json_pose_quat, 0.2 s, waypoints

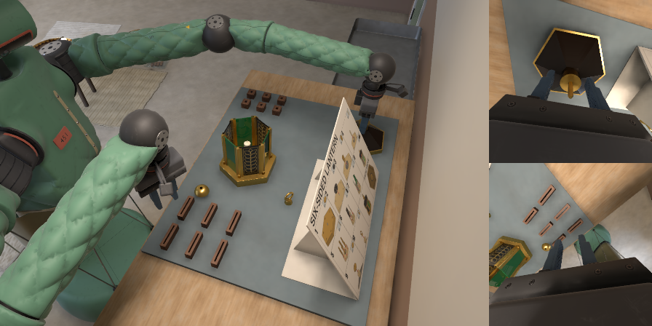R 526 -324 234, 0 0 -100, -76 -65 0, 31. L 1078 78 86, 0 0 -100, -34 -94 0, 58. Base. Camera 739 -818 918, -4 66 -75, 100 2 -3
{"right": {"position": [0.526, -0.324, 0.234], "rotation": [0.001, 0.907, -0.420, -0.002], "gripper": 0.031}, "left": {"position": [1.078, 0.078, 0.086], "rotation": [0.000, -0.985, 0.172, 0.000], "gripper": 0.058}, "base": [0.000, 0.000, 0.000]}

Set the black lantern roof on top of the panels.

{"right": {"position": [0.527, -0.324, 0.234], "rotation": [0.002, 0.905, -0.425, 0.003]}, "left": {"position": [1.078, 0.079, 0.087], "rotation": [0.000, -0.985, 0.171, 0.000], "gripper": 0.002}, "base": [0.000, -0.001, 0.000]}
